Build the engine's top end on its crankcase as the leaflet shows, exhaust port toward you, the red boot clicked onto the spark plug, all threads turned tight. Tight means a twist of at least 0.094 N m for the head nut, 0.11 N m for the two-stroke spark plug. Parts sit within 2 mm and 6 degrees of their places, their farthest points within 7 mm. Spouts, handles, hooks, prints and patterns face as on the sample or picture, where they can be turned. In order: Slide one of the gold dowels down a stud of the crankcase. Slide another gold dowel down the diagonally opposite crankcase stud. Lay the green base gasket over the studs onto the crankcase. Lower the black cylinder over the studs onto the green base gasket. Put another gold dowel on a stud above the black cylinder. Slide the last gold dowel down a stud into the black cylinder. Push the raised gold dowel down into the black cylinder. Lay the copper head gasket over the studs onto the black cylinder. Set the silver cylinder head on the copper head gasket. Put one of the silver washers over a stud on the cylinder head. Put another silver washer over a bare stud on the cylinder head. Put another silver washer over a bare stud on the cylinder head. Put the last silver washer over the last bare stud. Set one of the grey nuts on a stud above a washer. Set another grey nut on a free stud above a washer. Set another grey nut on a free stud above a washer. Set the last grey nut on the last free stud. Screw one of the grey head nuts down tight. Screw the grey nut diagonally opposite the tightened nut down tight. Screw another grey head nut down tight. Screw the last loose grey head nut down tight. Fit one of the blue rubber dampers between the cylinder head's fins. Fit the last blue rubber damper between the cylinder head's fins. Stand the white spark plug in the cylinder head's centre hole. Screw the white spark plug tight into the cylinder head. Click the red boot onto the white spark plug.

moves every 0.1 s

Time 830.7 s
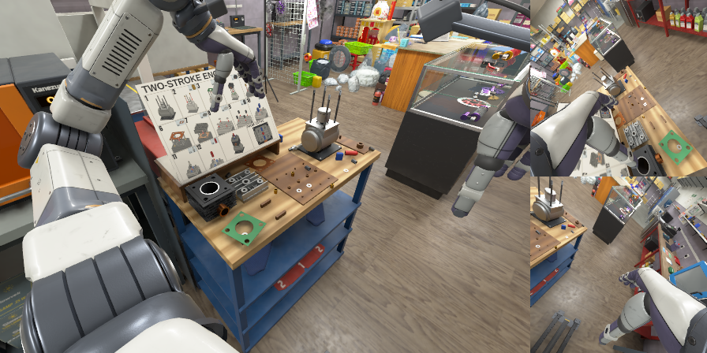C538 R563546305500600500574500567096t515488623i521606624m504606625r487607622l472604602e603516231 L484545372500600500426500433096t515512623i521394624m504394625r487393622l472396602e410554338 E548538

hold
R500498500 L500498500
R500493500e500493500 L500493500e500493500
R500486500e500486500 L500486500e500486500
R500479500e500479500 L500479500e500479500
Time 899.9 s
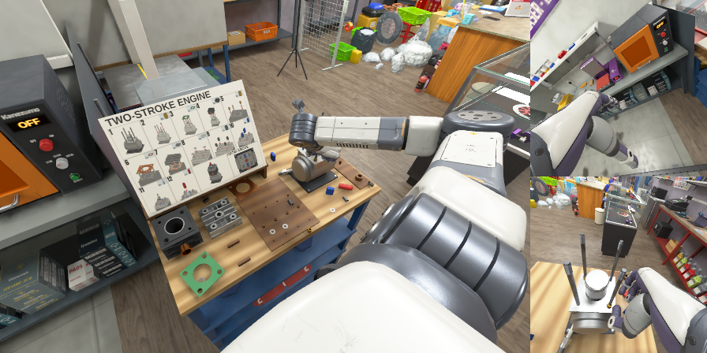C547 R542631397491593537597500524011t518529606i518565608m506543574r490540566l479539559e591567335 L355542209500600500570500429096t515512623i521394624m504394625r487393622l472396602e392551136 E456547

R504486482
R503489485
R503492490
R502496494
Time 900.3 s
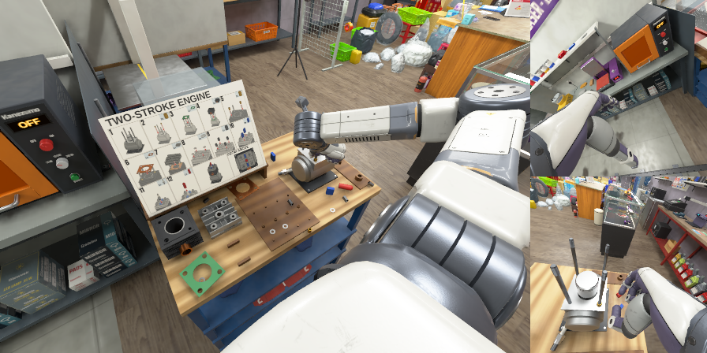C546 R544626392491592537597500524011t518529606i518565608m506543574r490540566l479539559e593556335 L355542209500600500570500429096t515512623i521394624m504394625r487393622l472396602e392551136 E456547

hold
hold
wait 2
Rt500497504i498504505
Rt500487514i497516515
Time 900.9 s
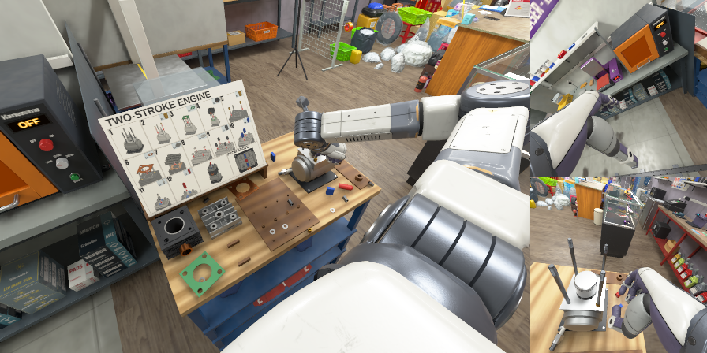C546 R544626391491593537597500524012t517528607i517567610m506543574r490540566l479539559e593554335 L355542209500600500570500429096t515512623i521394624m504394625r487393622l472396602e392551136 E456547

Rt502472517i498530516
Rt499467512i500533508
Rt499473503
Rt497486498i501509498
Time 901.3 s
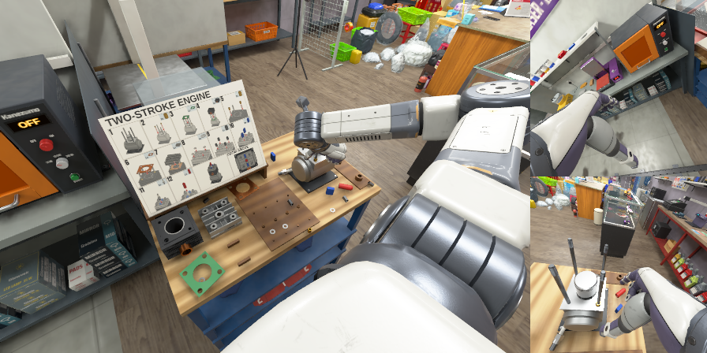C546 R544626391491593537597500524065t517493625i515603624m506543574r490540566l479539559e593554335 L355542209500600500570500429096t515512623i521394624m504394625r487393622l472396602e392551136 E456547

Ri500502499
hold
Rt499499500
hold
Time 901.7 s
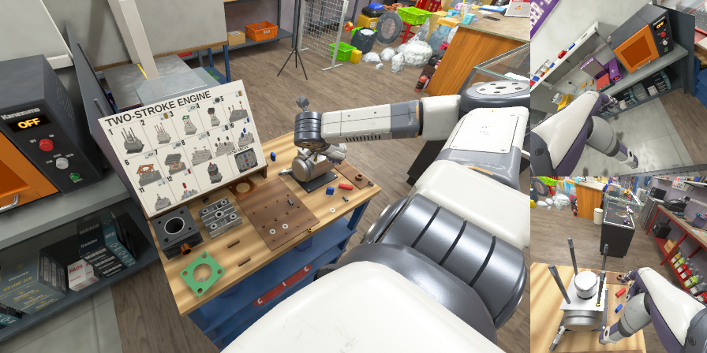C546 R544626391491593537597500524071t516488623i515605623m506543574r490540566l479539559e593554335 L355542209500600500570500429096t515512623i521394624m504394625r487393622l472396602e392551136 E456547

hold
hold
R497501497500497500500
R492502492501493500500
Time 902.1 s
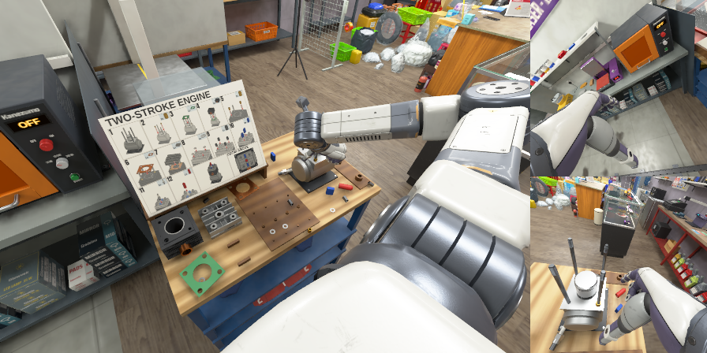C547 R543626391490593537597500525072t515488623i515605623m506543574r490540566l479539559e593554335 L355542209500600500570500429096t515512623i521394624m504394625r487393622l472396602e392551136 E456547

R484505484501487500500
R476508478502481501500
R468512471502475501500
R464514467503471502500
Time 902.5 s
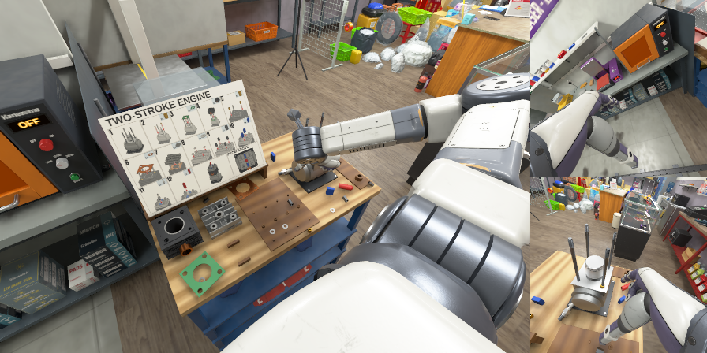C546 R535629383482592535589500546072t515488623i515605623m506543574r490540566l479539559e593552335 L355542209500600500570500429096t515512623i521394624m504394625r487393622l472396602e392551136 E456547

R462514464503470502500
R462514464503469503500
R461515464502469503500
R461515465502469503500
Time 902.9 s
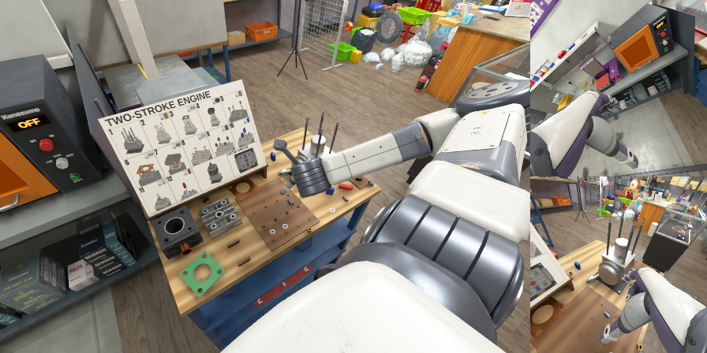C546 R520635369466590528563500578072t515488623i515605623m506543574r490540566l479539559e593555335 L355542209500600500570500429096t515512623i521394624m504394625r487393622l472396602e392551136 E456547

R461514465501469503500
R461514465501469503500
R461514466501469504500
R461514466501469504500
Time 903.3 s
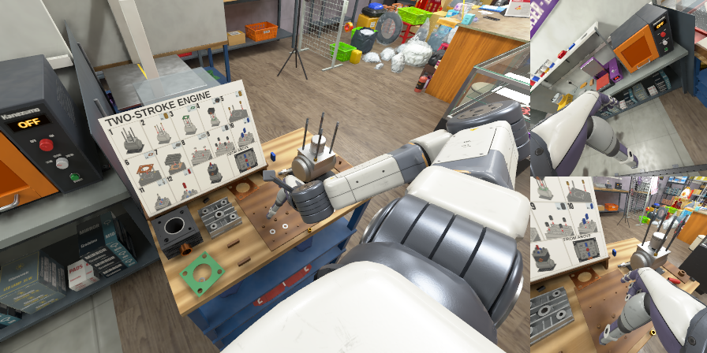C546 R504640355454588513527500596072t515488623i515605623m506543574r490540566l479539559e594564333 L355542209500600500570500429096t515512623i521394624m504394625r487393622l472396602e392551136 E456547

R461514467501469504500
R461514467500469504500
R460514467499469504500
R460514468499469504500
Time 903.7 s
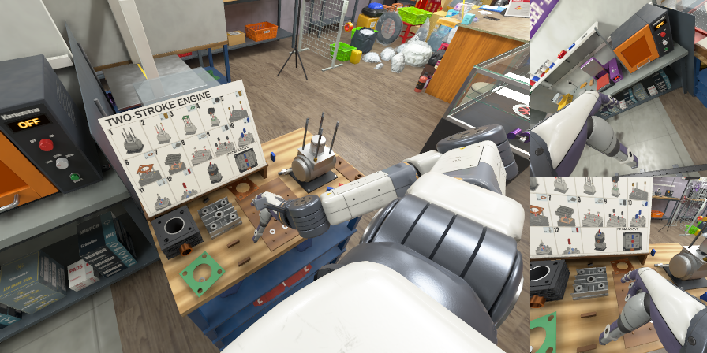C546 R489645341449585492486500599072t515488623i515605623m506543574r490540566l479539559e594574330 L355542209500600500570500429096t515512623i521394624m504394625r487393622l472396602e392551136 E456547

R459514468499470504500
R458514468499470503500
R458514470498470503500
R459513474498472503500
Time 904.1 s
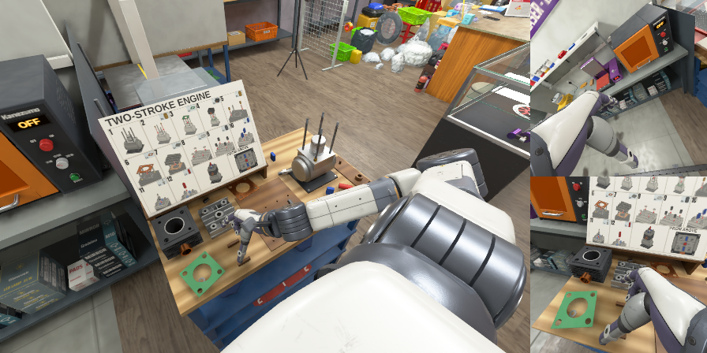C546 R473651328452583471448500586072t515488623i515605623m506543574r490540566l479539559e588586330 L355542209500600500570500429096t515512623i521394624m504394625r487393622l472396602e392551136 E456547

R463512480498476502500
R469511485498481502500
R478514491499487501500e476508512
R487518495499492501500
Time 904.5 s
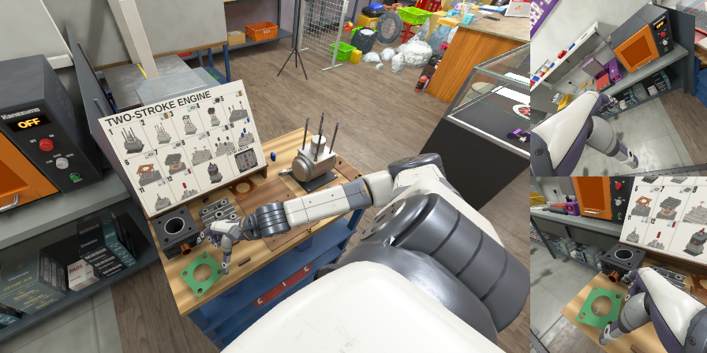C547 R462655321459581458428500570072t515488623i515605623m506543574r490540566l479539559e577592335 L355542209500600500570500429096t515512623i521394624m504394625r487393622l472396602e392551136 E456547

R494517498
R499513500
R500507500
hold
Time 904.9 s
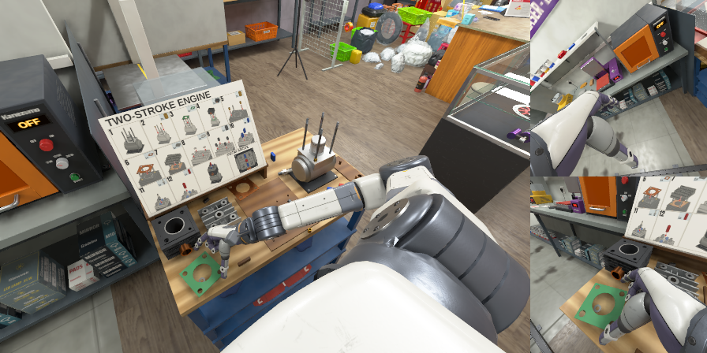C547 R460661320461581456425500566072t515488623i515605623m506543574r490540566l479539559e575595335 L355542209500600500570500429096t515512623i521394624m504394625r487393622l472396602e392551136 E456547

hold
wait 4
R501499500
hold
hold
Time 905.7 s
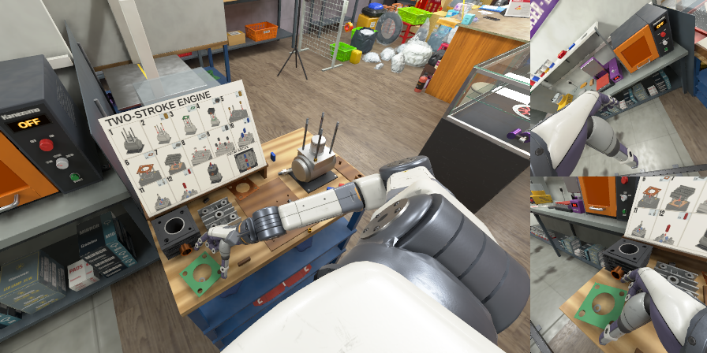C546 R460661320461581456425500566072t515488623i515605623m506543574r490540566l479539559e575595335 L355542209500600500570500429096t515512623i521394624m504394625r487393622l472396602e392551136 E456547

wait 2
Re501504497
Re504509491
R499500500e506516484
Re507519480
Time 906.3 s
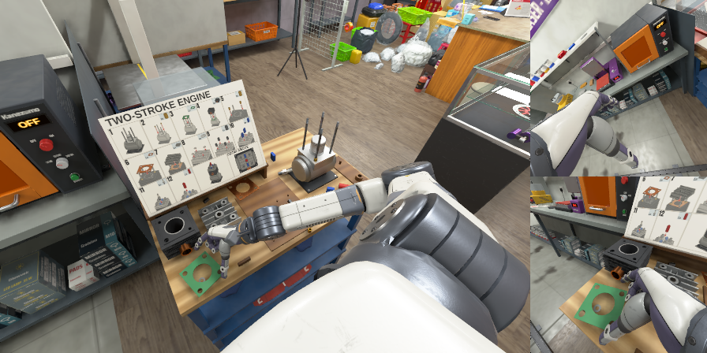C547 R460661320461581456425500566072t515488623i515605623m506543574r490540566l479539559e576598332 L355542209500600500570500429096t515512623i521394624m504394625r487393622l472396602e392551136 E456547

Re507521477
Re506522475
Re505523473
Re503524471
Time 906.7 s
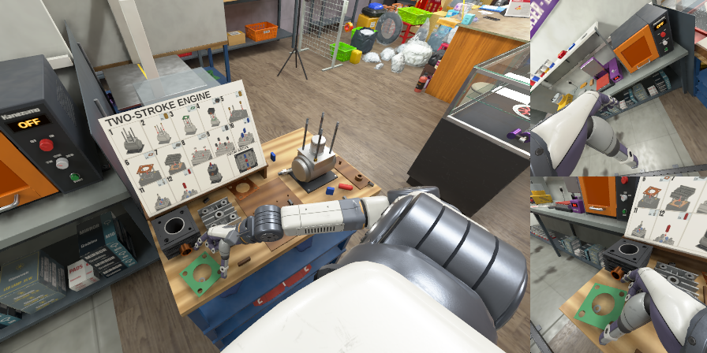C546 R460661320461581456425500566072t515488623i515605623m506543574r490540566l479539559e578606323 L355542209500600500570500429096t515512623i521394624m504394625r487393622l472396602e392551136 E456547

Re501525468
Re500525467
hold
hold
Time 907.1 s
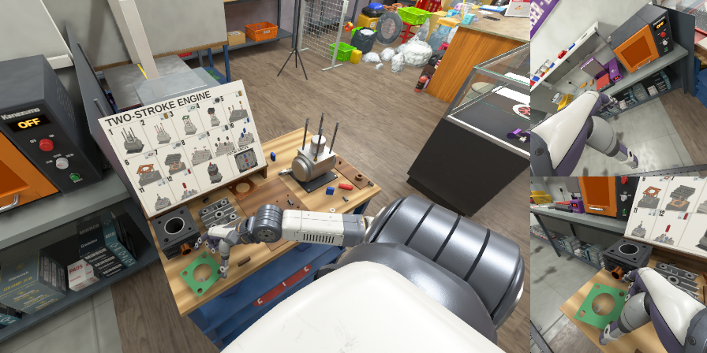C546 R460661320461581456425500566072t515488623i515605623m506543574r490540566l479539559e579614312 L355542209500600500570500429096t515512623i521394624m504394625r487393622l472396602e392551136 E456547

hold
R500500500
hold
hold
hold
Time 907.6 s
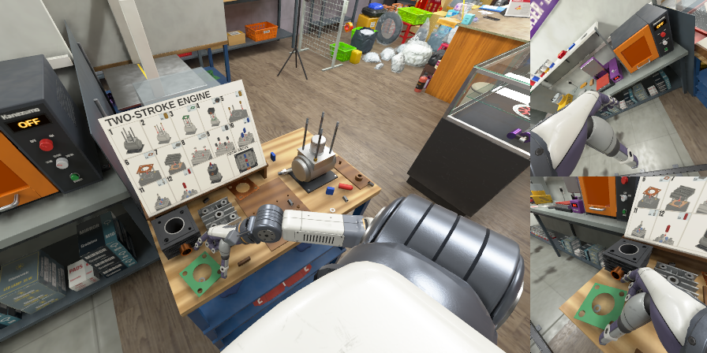C546 R460660320461581456425500566072t515488623i515605623m506543574r490540566l479539559e579614312 L355542209500600500570500429096t515512623i521394624m504394625r487393622l472396602e392551136 E456547

hold
R500504501
R501508501
R501512501501500499500
R501513500
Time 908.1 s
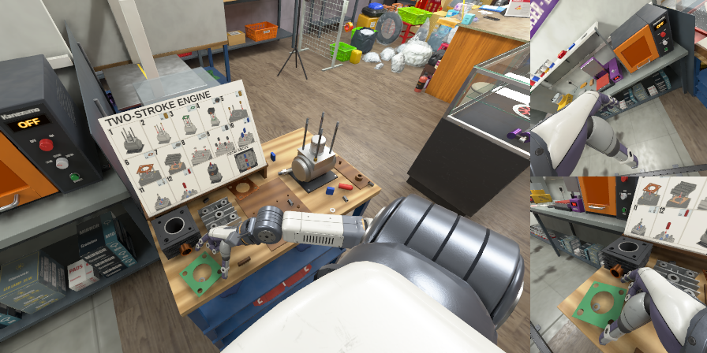C547 R460663320461581456425500566072t515488623i515605623m506543574r490540566l479539559e579614312 L355542209500600500570500429096t515512623i521394624m504394625r487393622l472396602e392551136 E456547

R500513500
R500510500
hold
hold
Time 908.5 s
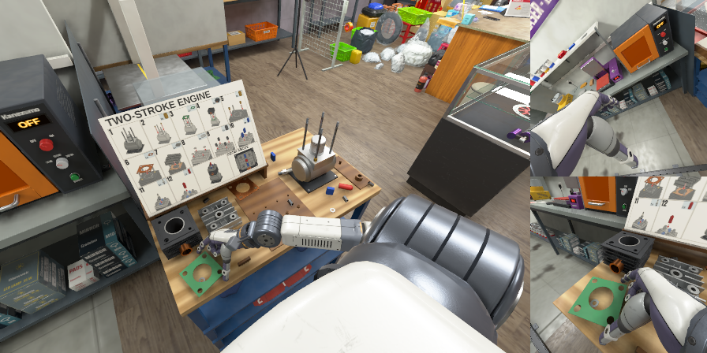C546 R460667320462581456425500566072t515488623i515605623m506543574r490540566l479539559e578615311 L355542209500600500570500429096t515512623i521394624m504394625r487393622l472396602e392551136 E456547

hold
hold
Rt500511501i500489502
Rt500505501i500488503m500500499
Rt500506500i500492501m500501500
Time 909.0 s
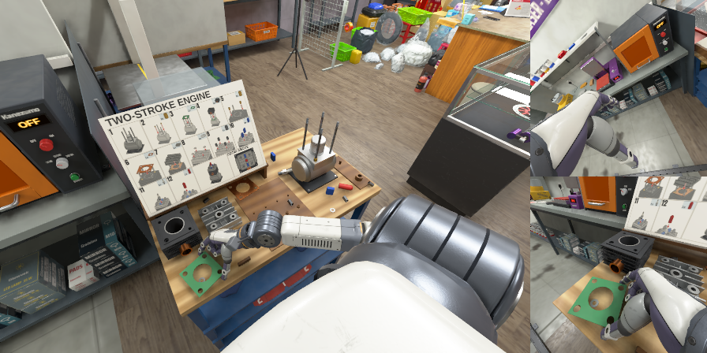C546 R460667320462581456425500566063t515493624i515597625m506543574r490540566l479539559e578615311 L355542209500600500570500429096t515512623i521394624m504394625r487393622l472396602e392551136 E456547

Rt500506501i500494501
Rt500516503i500488502m500500498r500501498l500500498
Rt501523503i501480502m500500497r500500497
Rt501523502i501477501m500500497r500500497l501500497
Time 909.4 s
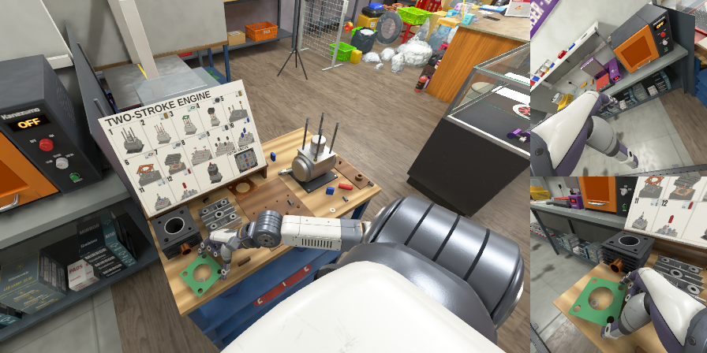C546 R460667320462581456425500566060t515495625i515597625m506544572r490540564l479539558e578615311 L355542209500600500570500429096t515512623i521394624m504394625r487393622l472396602e392551136 E456547

Rt501522502m500500497r500500497
Rm500500497r500500497l501500498
Rm500500497r500500497l500500498
Rm500500497r500500497l500500498
R500499500
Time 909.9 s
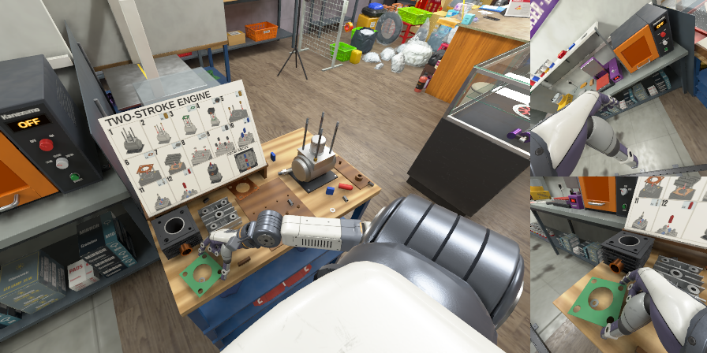C546 R460667320462581456425500566060t515495624i516596625m506544567r490540560l479539554e578615311 L355542209500600500570500429096t515512623i521394624m504394625r487393622l472396602e392551136 E456547

R500495500m500500497r500501497l500501498
R501489501
R504481502500502500500i500479501m500500497l500501498
R508475505500504501500
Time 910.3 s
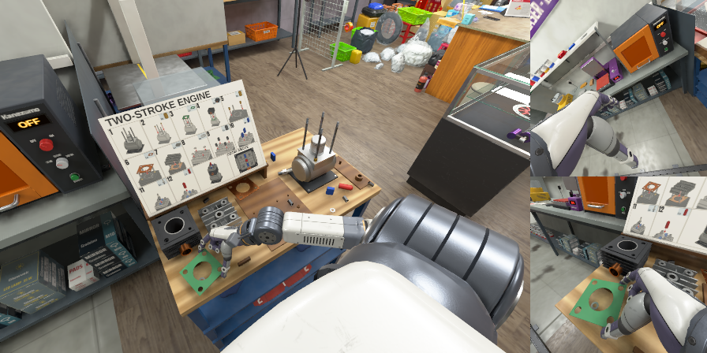C547 R461662321461581457426500567060t515495624i515596625m506544564r490541557l479541552e579614311 L355542209500600500570500429096t515512623i521394624m504394625r487393622l472396602e392551136 E456547

R517473511500509501500m500501498r499501499l500501499
R526473518500514500500e525489484
R535472525499519500500e529488478
R538469530499521501500r500502499
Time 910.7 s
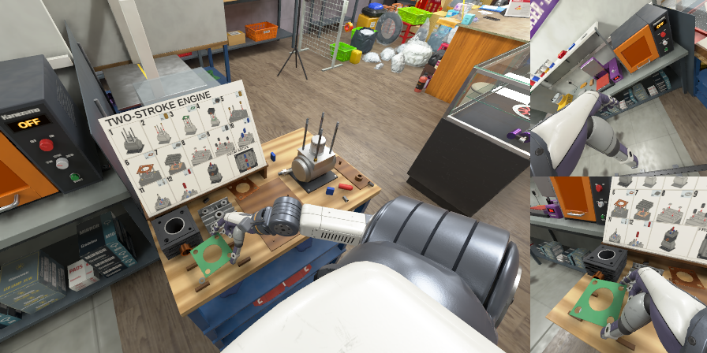C546 R471651328453581465441500581061t515495624i515596625m506545563r490542556l478541551e588610306 L355542209500600500570500429096t515512623i521394624m504394625r487393622l472396602e392551136 E456547

R539468533500523501500
R539467534500523500500
R538467535500524500500
R537468535500523501500
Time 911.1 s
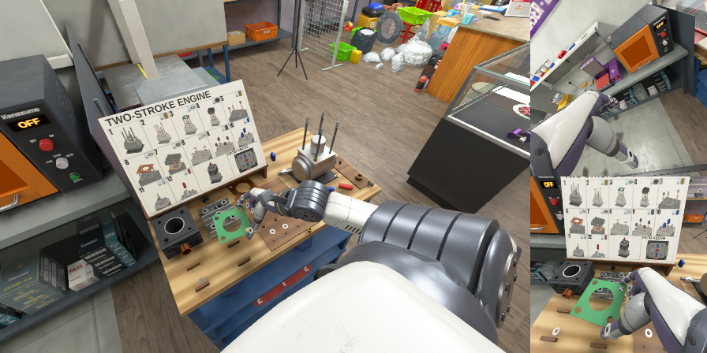C546 R485638342444581481467500595061t515495624i515596625m506545563r490543556l478541551e597606297 L355542209500600500570500429096t515512623i521394624m504394625r487393622l472396602e392551136 E456547

R537468536501523501500
R537469536501523501500
R537469536501524500500
R537469536500524500500
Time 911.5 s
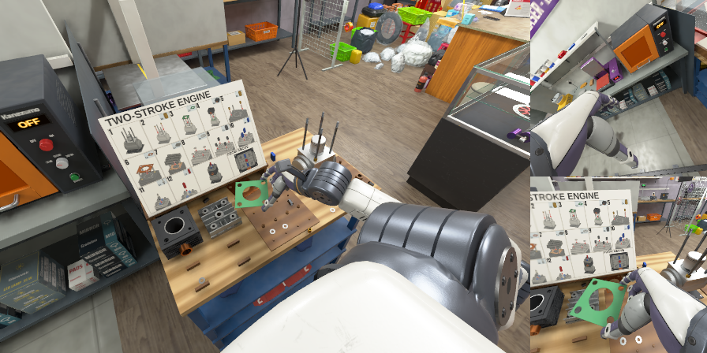C546 R498628355440580497493499600061t515495624i515596625m506545563r490543556l478541551e599606290 L355542209500600500570500429096t515512623i521394624m504394625r487393622l472396602e392551136 E456547

R537468536500524501500e497503500
R536468536500523501500
R536469536501523501500
R536469536501524500500t499523502
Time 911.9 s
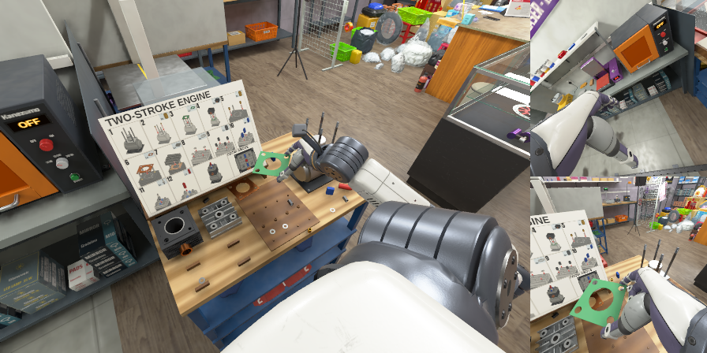C546 R513614371442579518528498596061t515495624i515596625m506545563r490543556l478541551e598607291 L355542209500600500570500429096t515512623i521394624m504394625r487393622l472396602e392551136 E456547

R536470537501524500500e492501520
R537470537501524501500e493497525
R537473537501524501500e494495525
R539477538501524501500e494494525
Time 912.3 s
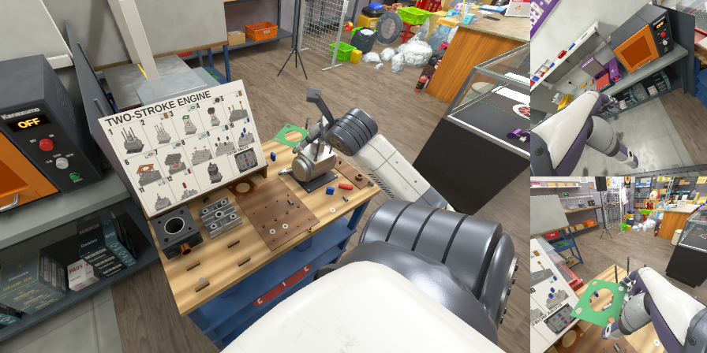C546 R528603386450578536556498583061t513495624i515596625m506545563r490543556l478541551e595607299 L355542209500600500570500429096t515512623i521394624m504394625r487393622l472396602e392551136 E456547

R540483539500524501500e494493524
R540490537500523501500e495493521
R536495533500520501500e495494517
R532500528500517501500t502523502e495495514
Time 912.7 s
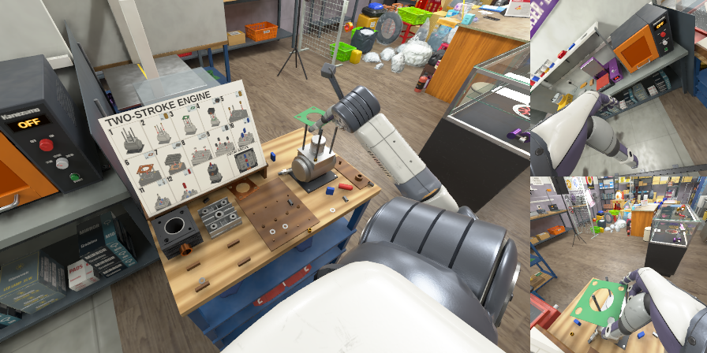C547 R543599400460578549577499563061t513495624i515596625m506545563r490543556l478541551e593605307 L355542209500600500570500429096t515512623i521394624m504394625r487393622l472396602e392551136 E456547

R523506521500513501500
R516511514500509500500
R508513507500505500500
R504511503
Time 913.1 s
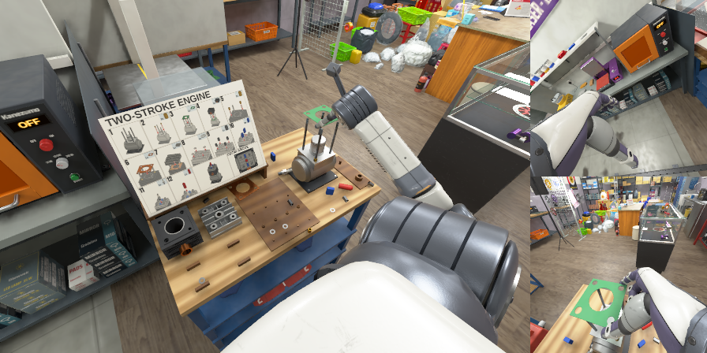C547 R549603405466578553584500554061t514495624i515596625m506545563r490543556l478541551e591605309 L355542209500600500570500429096t515512623i521394624m504394625r487393622l472396602e392551136 E456547

R500507500
hold
hold
R500500500
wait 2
R500505500501501500500
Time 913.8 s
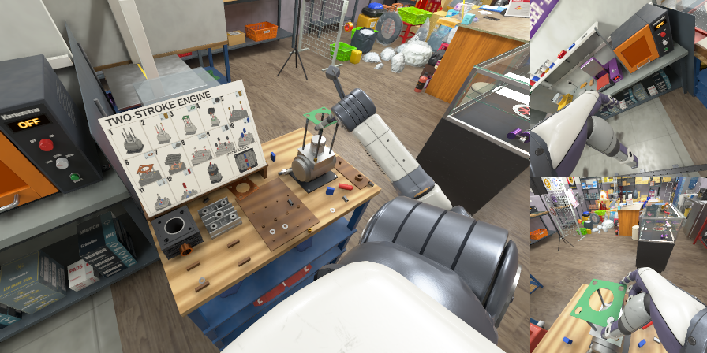C547 R549604405466577553584500554061t514495624i515596625m506545563r490543556l478541551e591606308 L355542209500600500570500429096t515512623i521394624m504394625r487393622l472396602e392551136 E456547

R501510499502501501500
R500518499
R500523500e500507488
R500527500e500507488
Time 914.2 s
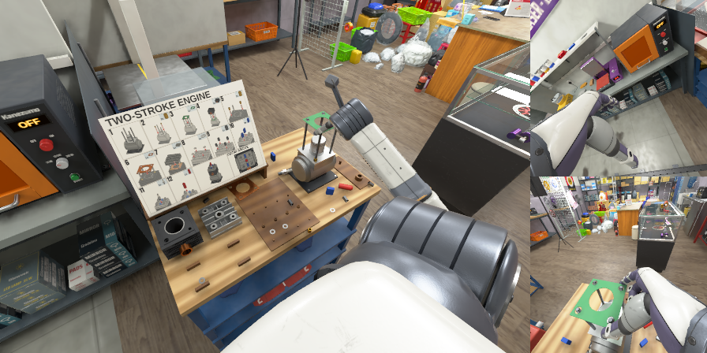C546 R549610405465576555584500554061t514495624i515596625m506545563r490543556l478541551e591608305 L355542209500600500570500429096t515512623i521394624m504394625r487393622l472396602e392551136 E456547

R501528500e500507488
R500528500e498508488
R500526500e498507490
R500521499
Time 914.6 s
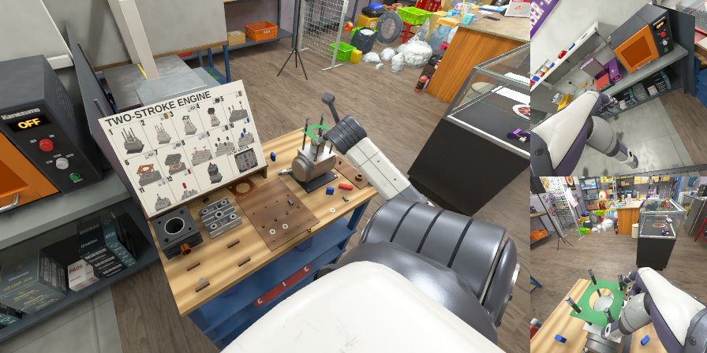C546 R549621405465576555584500554061t514495624i515596625m506545563r490543556l478541551e590611301 L355542209500600500570500429096t515512623i521394624m504394625r487393622l472396602e392551136 E456547

R500514500
R500507500
R500503500
hold
